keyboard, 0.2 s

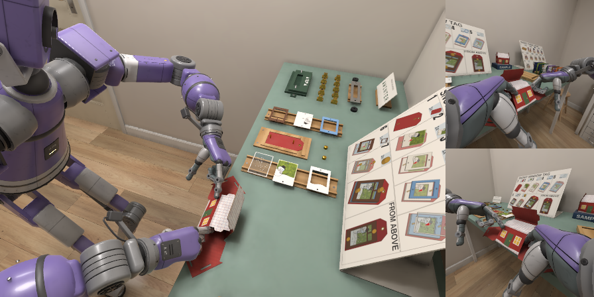R -79 577 315, 8 81 58, 99 -15 8, 68, tips 15 -12 123, 15 100 125, 6 43 75, -10 40 66. L -52 549 439, -39 69 -60, -69 21 69, 71, tips 15 12 123, 17 -105 123, 6 -44 74, -10 -40 66. Base. Camera 581, 0 69 73, 100 0 0

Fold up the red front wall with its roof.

R> x15 index 1 0 0 L> x1 index -2 4 1
